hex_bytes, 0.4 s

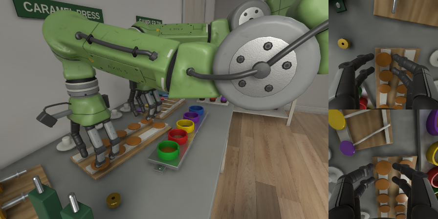R -76 248 566, 0 100 0, 78 0 -62, 41, tips 18 -28 146, 18 29 147, -18 29 147, -18 -29 147. L -167 249 335, 0 100 0, -79 0 62, 41, tips 18 29 146, 18 -28 146, -18 -29 146, -18 29 147. Base. Camera 298, -1 39 92, 100 3 0

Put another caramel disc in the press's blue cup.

80680A83E800800800AC7800800800800800800800800800800800800806804805800800800AC0800800800800800800800800800800800800800800800
